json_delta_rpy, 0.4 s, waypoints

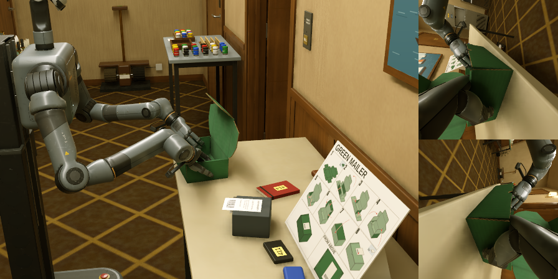R 589 -125 828, 70 5 -71, -8 100 -2, 4, tips 15 38 122, 25 58 123, 6 59 123, -14 59 121. L 569 117 836, 69 9 -72, -12 99 1, 11, tips 17 -43 122, 26 -72 124, 6 -70 124, -14 -68 121. Base. Camera 375 -1782 1605, 12 93 -36, 99 -14 -2

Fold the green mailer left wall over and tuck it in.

{"right": {"position": {"x": 1.6, "y": -1.9, "z": -8.7}, "rotation": {"roll": 0.7, "pitch": -1.2, "yaw": 0.3}, "grip": 0.00, "thumb": {"thumb_x": 5.4, "thumb_y": 26.3, "thumb_z": -13.2}, "index": {"index_x": -1.0, "index_y": -14.2, "index_z": -5.9}, "middle": {"middle_x": 0.0, "middle_y": -5.9, "middle_z": -3.0}, "ring": {"ring_x": 0.1, "ring_y": -4.6, "ring_z": -1.6}}, "left": {"position": {"x": 2.7, "y": 0.5, "z": -11.1}, "rotation": {"roll": -0.1, "pitch": -0.2, "yaw": -0.2}, "grip": 0.00, "thumb": {"thumb_x": 5.0, "thumb_y": -25.9, "thumb_z": -14.2}, "index": {"index_x": -1.5, "index_y": 14.0, "index_z": -4.0}, "middle": {"middle_x": 0.0, "middle_y": 6.5, "middle_z": -1.7}, "ring": {"ring_x": -0.1, "ring_y": 1.8, "ring_z": -0.5}}, "base": {"forward": 0.0, "left": 0.0, "turn_left": -0.1}}
